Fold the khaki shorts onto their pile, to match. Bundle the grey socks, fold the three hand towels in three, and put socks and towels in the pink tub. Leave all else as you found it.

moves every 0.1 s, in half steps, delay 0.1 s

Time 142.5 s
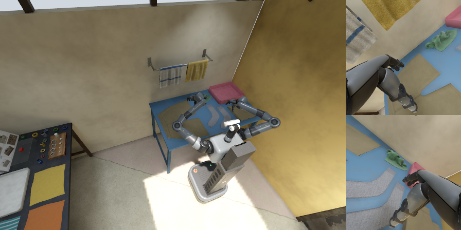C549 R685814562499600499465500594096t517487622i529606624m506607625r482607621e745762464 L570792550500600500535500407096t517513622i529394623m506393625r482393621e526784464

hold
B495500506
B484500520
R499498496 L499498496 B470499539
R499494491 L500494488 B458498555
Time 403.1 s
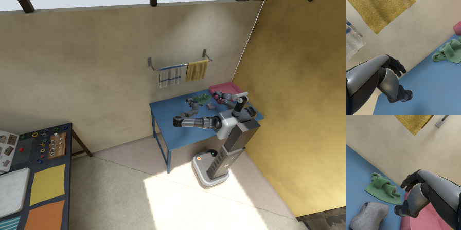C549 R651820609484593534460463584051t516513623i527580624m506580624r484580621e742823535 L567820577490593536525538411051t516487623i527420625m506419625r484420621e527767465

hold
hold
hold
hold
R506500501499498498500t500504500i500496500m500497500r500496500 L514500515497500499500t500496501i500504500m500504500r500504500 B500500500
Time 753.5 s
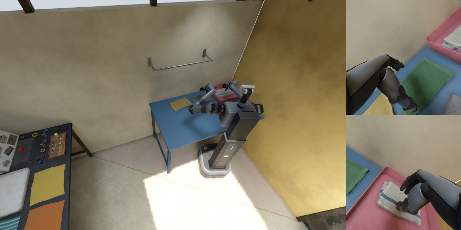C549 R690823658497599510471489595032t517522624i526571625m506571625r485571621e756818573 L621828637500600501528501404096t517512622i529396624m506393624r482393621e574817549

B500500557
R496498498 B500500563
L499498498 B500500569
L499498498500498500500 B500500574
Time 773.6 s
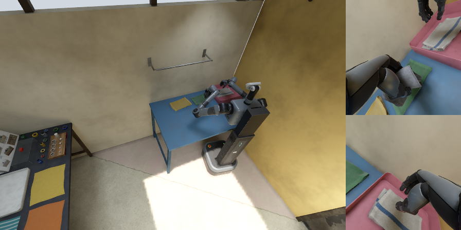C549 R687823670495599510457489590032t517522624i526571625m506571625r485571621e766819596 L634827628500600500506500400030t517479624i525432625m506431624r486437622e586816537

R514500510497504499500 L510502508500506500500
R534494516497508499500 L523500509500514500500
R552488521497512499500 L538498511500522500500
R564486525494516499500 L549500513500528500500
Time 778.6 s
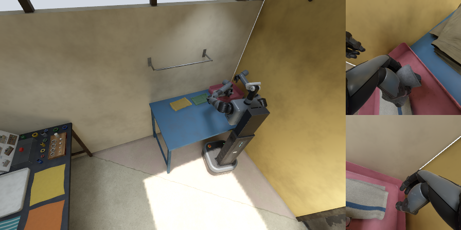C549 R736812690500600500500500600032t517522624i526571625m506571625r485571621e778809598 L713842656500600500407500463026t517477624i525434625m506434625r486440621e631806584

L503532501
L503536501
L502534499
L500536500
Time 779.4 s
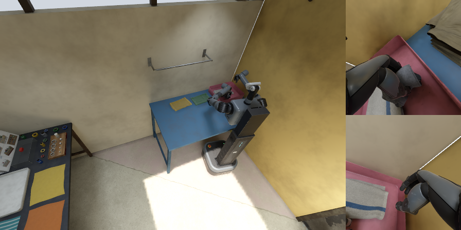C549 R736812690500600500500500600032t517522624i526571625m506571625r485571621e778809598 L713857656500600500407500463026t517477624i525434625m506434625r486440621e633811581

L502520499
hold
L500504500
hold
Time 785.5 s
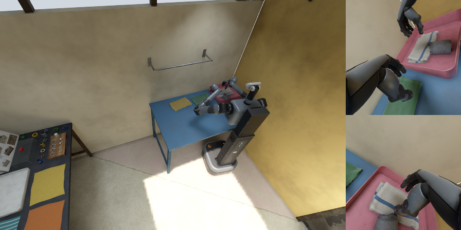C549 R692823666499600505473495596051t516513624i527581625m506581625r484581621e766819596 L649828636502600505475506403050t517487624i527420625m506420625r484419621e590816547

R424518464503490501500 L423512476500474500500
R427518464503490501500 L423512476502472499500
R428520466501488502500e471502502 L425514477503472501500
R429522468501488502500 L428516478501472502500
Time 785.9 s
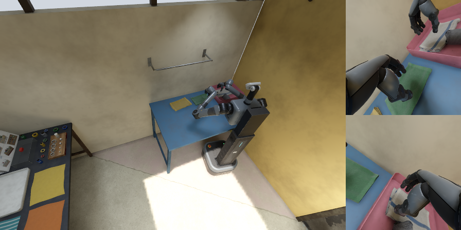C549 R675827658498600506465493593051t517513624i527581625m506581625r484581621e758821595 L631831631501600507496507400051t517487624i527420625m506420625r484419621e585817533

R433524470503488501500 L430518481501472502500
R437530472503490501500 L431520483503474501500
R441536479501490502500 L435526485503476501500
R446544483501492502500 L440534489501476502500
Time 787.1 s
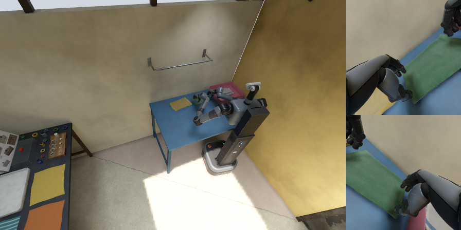C549 R647849648495600509450490586051t517513624i527581625m506581625r484581621e744825592 L601849626496599510537510408051t517487624i527420625m506420625r484419621e586821513

R500500500
hold
R500502500t500498500i500502500m500502500r500502500 L500502500t500502500i500498500m500498500r500498500
R500508500 L500508500
R502516499 L501516497500498500500e499500496
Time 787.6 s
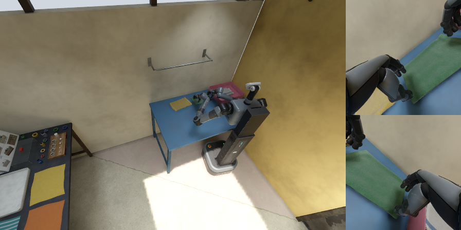C549 R647849648495599509451490586053t516512624i527581625m506582625r484582621e744825592 L601849626496599510537511408052t517488624i527419625m506419625r484419621e586821513

R501522497 L501522497
R501524497e508502497 L501526497500498500500
R501526497 L501528497
R502528499 L502528496500498500500
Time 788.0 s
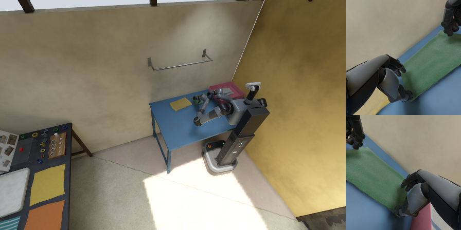C549 R647854648495599509450490586055t516511624i527582625m506582625r484582621e745826591 L601854625496599510538511408054t517489624i527418625m506418625r484418621e587822512

R501528497 L499528496
R501526497 L499526496500498500500
R499526498 L501526497
R500524500 L501524497500498500500
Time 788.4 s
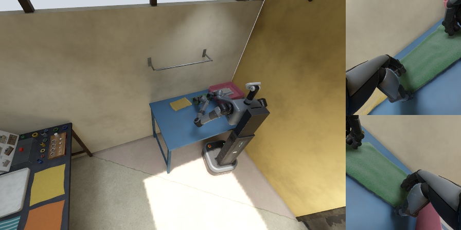C549 R647860647495599509450490586055t516511624i527582625m506582625r484582621e746828589 L601860624496599509540510409054t517489624i527418625m506418625r484418621e589824510

R502518499 L501518497
R501510497 L502512499
hold
R500506500
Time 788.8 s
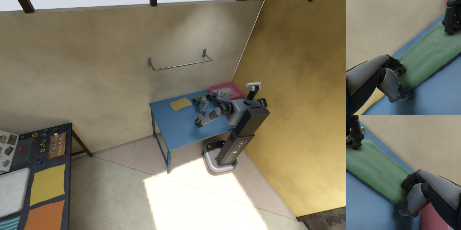C549 R647863647494599509450489586055t516511624i527583625m506583625r484583621e746829588 L601864624495599510540511409055t517489624i527417625m506417625r484418621e590825509

Rm500499499
Ri500499500
hold
L500504500
L500506500
Rm500499501
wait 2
R499504503t500505500i500495500m500495500r500495500 L498504501t500494500i499505500m500505500r500505500
R498504504 L496504505
R499506506i500495500m500495500r500495500 L497504507m500505500r500505500
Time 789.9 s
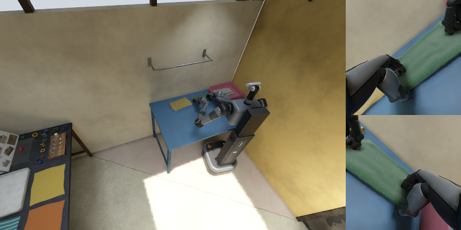C549 R647863647494599509450489586054t516512624i527582625m506582625r484582621e746829588 L601864624495599510540511409054t517488624i527418625m506418625r484418621e590825509

R499506506t500504500i500495500m500495500r500495500 L496504505t500496500i500505500m500505500r500505500
R499504506t500504500i500495500m500495500r500495500 L498504504t500496500i500505500m500505500r500505500
R497506507t500504500i500495500m500495500r500495500 L497506507m500505500r500505500
R497506507t500504500i500495500m500495500r500495500 L497506507t500496500i500505500m500505500r500506500
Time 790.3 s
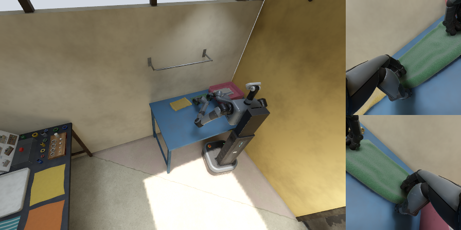C549 R646863648494599509450489586043t516517624i526577625m506577624r485575621e745828589 L600864625495599510540511409042t517482624i526423625m506423625r485425621e590825510

R499506506t500504500i500495500m500495500r500495500 L498506504t500496500i500505500m500505500r500506500
R499506506t500505500i500495500m500496500r500495500e501492509 L498506504t500496500i500504500m500505500r501506500
R499506506t500505500i499495500m500496500r500495500e503486515 L496506505t500496500i500505500m500505500r501506500
R499506506t500505500i499494500m500496501r500495500e503486515 L496506505t500496500i500505500m500505500r501506500
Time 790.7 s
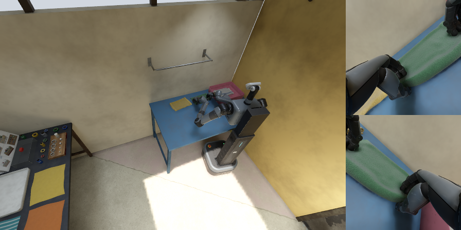C549 R645863649494599509450489586034t517522624i526572625m506572624r485569621e744827590 L600864626495599510540511409033t517478624i526428625m506428624r486432621e590826511

R499506506t500505500i499494500m500496501r500495500e502488513 L498506504t500495500i500505500m500505500r501506500
R497506507t500505500i499494500m500496501r500495500 L498506504t500495500i500505500m500505500r501506500
R500506507t500505500i499493500m500495500r500495500 L496506505t500495500i500505500m500505500r501506500
R500506507t500506500i499493500m500495500r500495500 L496508505t500495500i499505500m500505500r501506500
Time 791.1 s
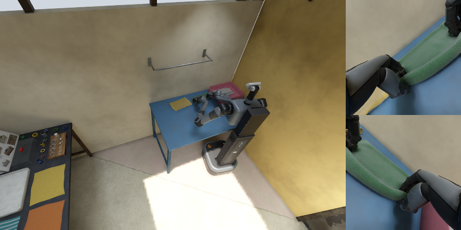C549 R645863650494599509450489586023t517527624i525566625m506567625r486564621e744825592 L599863627495599510540511409023t517473624i525433625m506433624r486440621e590826512

R500508507t500507499i499492499m500494499r500495500 L496508505t500494500i499506500m500505500r501506500
R497508507t500507499i499492499m500494500r500495500 L496508505t500494499i499506499m500505500r501506499
R497508507i499492499r500495500 L497508507t500493499i499507499m500505500r501506499
R498508508t500502499i499492499m500495500r500495500 L497508507t500497499i499507499m500505500r500505500
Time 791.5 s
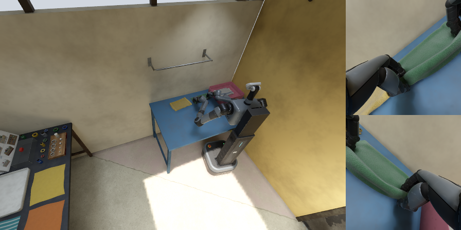C549 R644862651494599509450489586014t516531624i525560625m506562625r486558621e744824593 L599863628495599510540511409015t517470624i525438625m506438625r487447621e590826513

Ri499492499m500494499r500495500 L496508505m500505500
R501510504i499492499m500494500r500495500 Li499506500m500505500r500502500
R501510504i500496499m500494499r500495500 Li499506500m500505500
Ri500498499m500494500r500496500 Li499507499m500501499
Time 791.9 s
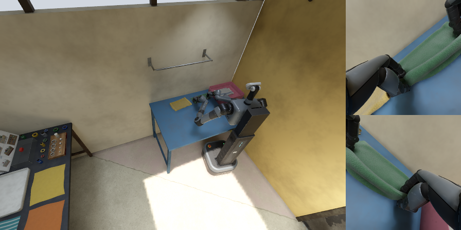C549 R644862652494599509450489586011t516528624i524554626m506557625r487552621e743824593 L599863630495599510540511409012t516471624i524442625m506442625r487452621e590826514

Rt501504499 L497510499i499509498m500500499
Rt502520495i499489496m500494497 Lt501487497i499508497m500504498
Rt504535487i498480491m500490494 Lt503472490i499516493m500508497
Rt506545478i498474486m500487492 Lt506460481i498523488m500512495
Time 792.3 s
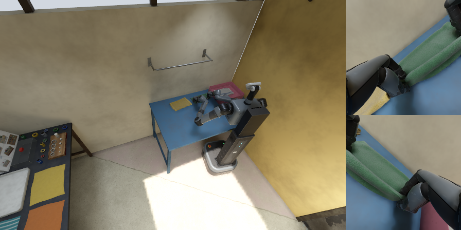C549 R643862653494599509450489586009t516527624i524551625m506554626r487548621e743823593 L599863630495599510540511409010t516471624i524446626m506443624r487452621e590826515

Rt506543479 Lt506458479i498525487m500513494
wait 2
Rt506541479i498473486m500486493 Li498525487m500513494
Lt507459479i498526487m500514494
R503508501 L497508499
R503500501500500500500 L497500499
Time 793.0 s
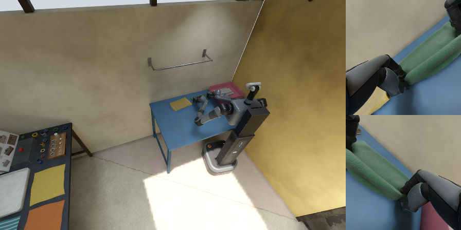C549 R643862653494599509450489586004t516532623i524552625m506554625r487548621e743823593 L599863630496599510540511409005t516467623i524446625m506444624r487452621e590826515

R502490503 L497488499500500500500i498527487
R502476506503500501500t506542479 L497474502503500501500m500514494
R498462508506500501500 L494462506504500502500t507458479
R497456509507500503500 L494456509505500504500m500514493
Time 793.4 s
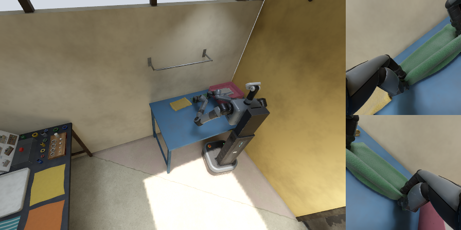C549 R643860653494599510450488586004t516532623i524552625m506554625r487548621e743823594 L598860630496599511540512409005t516467623i524446626m506445625r487452621e590825514

R496456512507500503500 L493458512507500503500i498528486m500515493
R494460516507500503500 L491460515507500503500t507458478e489488509
R490462518508500505500 L490462518508500505500e490488511
R490464521508500505500 L490464521509500503500t507457478
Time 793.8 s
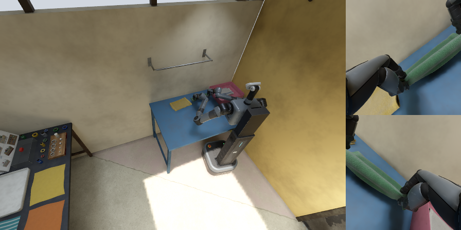C549 R642850656492599515451483585004t516533623i524552625m506554625r487548621e742821595 L597851633493599516540517410004t516467624i524446626m506445625r487452621e588823516

R489464524508500505500m500485492 L488464522509500503500
R488466525508500505500 L488464525508500505500
R489468527508500505500 L488468525508500505500m500516492
R489466524509500506500 L486468523509500503500
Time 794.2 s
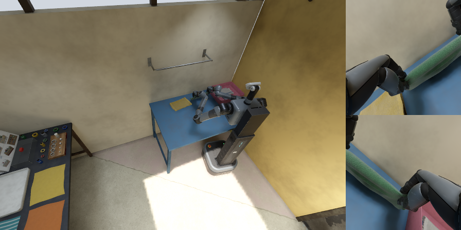C549 R639842661488597520452477584004t516533623i524552625m506554626r487548621e740818597 L594843638490597522539524411004t516467624i524446626m506445626r487452621e587822520

R489464524509500506500 L488466522509500503500
R490462521510500505500e496482512 L491462520509500503500
R493462519510500505500 L492462517509500503500
R495462515508500505500 L493462512508500505500
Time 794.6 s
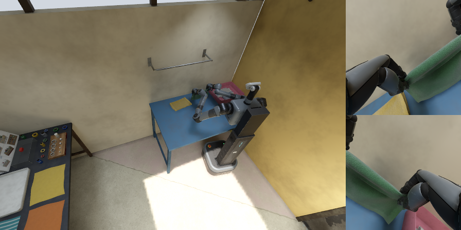C549 R636835666485595527453469583004t516533623i524552625m506554626r487548621e738814600 L591836643488595528539531413004t516466624i524446626m506445626r487452621e586821523

R498460508507500503500 L495460508508500505500
R499466503507500503500 L497466502507500503500
R500474500 L500474500
R500486500 L500486500
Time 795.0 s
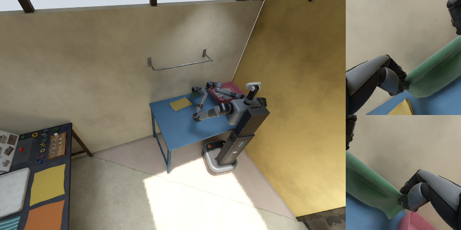C549 R636826669482593532454464581004t516533623i524552625m506554626r487548621e738812601 L590827646485593534538537415004t516466624i524446626m506444626r487452621e586820525

hold
hold
hold
hold
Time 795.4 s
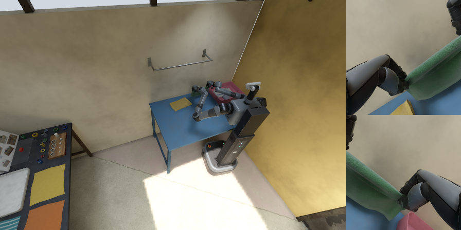C549 R635825669482593532454463581004t516533623i524552625m506554626r487548621e738812601 L590826646485593534538537415004t516466624i524445626m506444626r487452621e585819525

hold
hold
R507488503503500501500 L506486501501500502500
R513472506504500502500 L512472507504502502500e493490512
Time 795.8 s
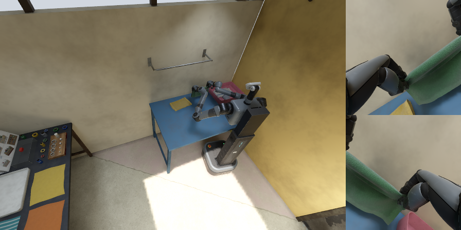C549 R635825669482593532454463581004t516533623i524552625m506554626r487548621e738812601 L590826646485593534538537415004t516466624i524445626m506444626r487452621e585819525

R523456509504500502500 L519456511504502502500
R528448510504500502500 L526448514504502502500i498530485
R533452514504502502500 L531452515506502501500
R534464516504502502500 L534464519506502501500
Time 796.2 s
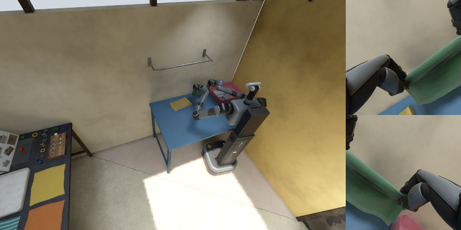C549 R640816671480592534455460580004t516533623i524552626m506554626r487548621e741810603 L594817648484592536536540416004t516466624i524445626m506444626r487452621e584817530

R538476518506502501500e532494505 L535474520504502502500
R541486519506502501500e535498503 L537484521504502502500
R545490518504502502500e536502500 L543492522504502502500
R549492520504502502500 L547494524504502502500
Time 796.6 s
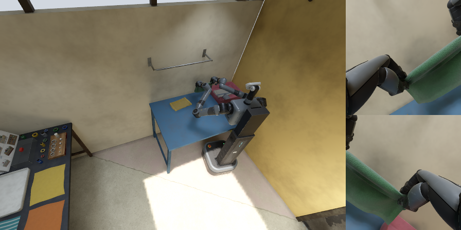C549 R648811675480590538457457579004t516533623i524552626m506554626r487548622e747809604 L602811653484590540535543417004t516466624i524445626m506444626r487452621e586817537

R551492524 L550492525
R554494524503500501500 L552492526503502501500
R557494525504502502500 L554494527506502501500
R557494525504502502500 L555494529
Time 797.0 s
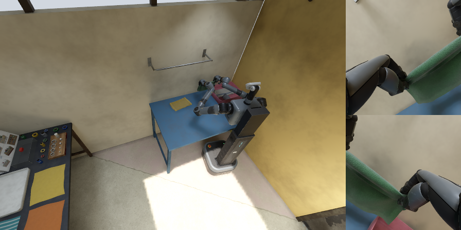C549 R659809680479589540458455579004t516533623i524552626m506554626r487548622e755810604 L613810659483589542533545417004t516466624i524445626m506444626r487452621e591817546

R560494526504502502500 L556494528503502501500
R560494526 L556496528504504502500e525496539
R557498525503502501500 L556498528e524494537
R555498526506502501500 L555498529503502501500
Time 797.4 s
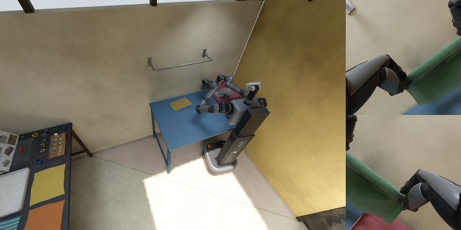C549 R671808686478588542460453578004t516533623i524552626m506555626r487548622e764811602 L625809665483588544532548418004t516465624i524445626m506444626r487452621e597818555

R555498526 L553500530504502502500
R555498526503502501500e536492493 L552500528506502501500
R555500526504502502500e536492493 L552500528
R556502528504502502500 L553500530503502501500
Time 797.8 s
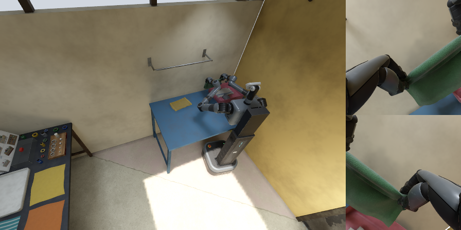C549 R683808692478587545461450578004t516533623i524552626m506555626r487548622e771810600 L637808672482587547530550419004t516465624i524445626m506444627r487452621e604817563

R557500529504502502500 L557502532504502502500
R558500531 L557502532506502501500
R558504531503500501500 L557502532
R557504529506502501500 L555502533504502502500e536484529
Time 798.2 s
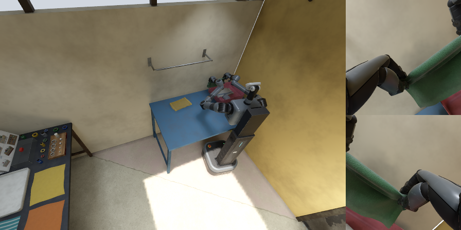C549 R696808699477586547463448577004t516534623i524552626m506555626r487549622e778809599 L649809679482585549529552420004t516465624i524445626m506444627r487452621e612816571

R557504529506502501500 L554506532504504502500e535484528
R552506528504502502500 L551506531e535486525
R550506529504502502500 L547508532504502499500
R545506528 L542508532506502501500
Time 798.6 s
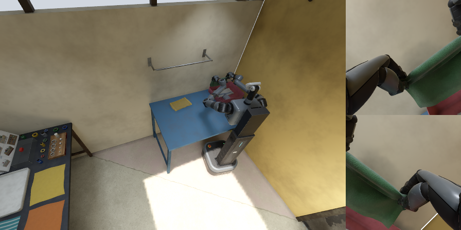C549 R708809706477584549465446576004t516534623i524553626m506555626r487549622e783808597 L661810687482584551527554420004t516465624i524445626m506444627r487452621e621812577

R539506527504502502500 L537508528506502501500
R534508523506502501500 L532510524504502502500
R529520522506500501500 L527518523506502501500
R523530521506500501500 L522530524506502501500
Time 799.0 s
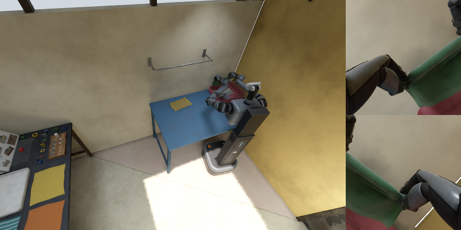C549 R717811712477582552466443575004t516534623i524553626m506555626r487549622e785807596 L670812693482582554526557422004t516465624i524445626m506444627r487452621e629810581

R519544521506502501500 L517544522506502501500
R516554521507502503500 L513554520506500501500
R511550514 L508552516506500501500
R508536509504500502500 L505536511
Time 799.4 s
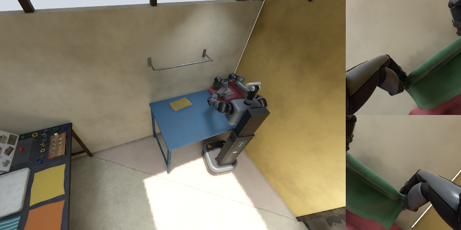C549 R721820717476580555468440573004t516534623i524553626m506555626r487549622e783810595 L674821698481580557525560424004t516465624i524445626m506443627r487452621e634811582

R503518505 L502518503
hold
hold
hold
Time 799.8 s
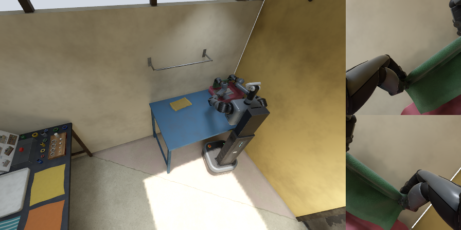C549 R722825718475579556468439572004t516534623i524553626m506555626r487549622e781813594 L675826700481579558525561425004t516465624i524445626m506443627r487452621e636812581

hold
hold
R502498499
hold
hold
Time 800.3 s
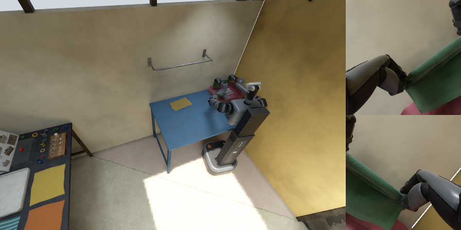C549 R722825718475579556468439572004t516534623i524553626m506555626r487549622e781813594 L675826700481579558525561425004t516465624i524445626m506443627r487452621e636812581

hold
R501506502 L498508501
R501516504 L498518504
R499528506 L498528504
R498532504 L498534504e500500500
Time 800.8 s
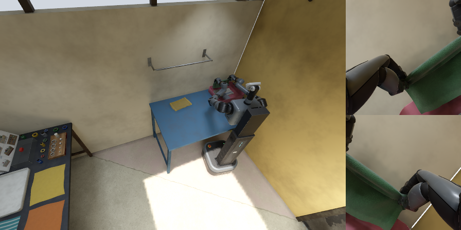C549 R722827719475579556468439572004t516534623i524553626m506555626r487549622e781813594 L675828700481579558525561425004t516465624i524445626m506443627r487452621e636812581

R500534500 L498534501
R502530496499500498500 L498530497
R506526487 L503528486497500499500
R509524477496500498500 L506524477494500499500
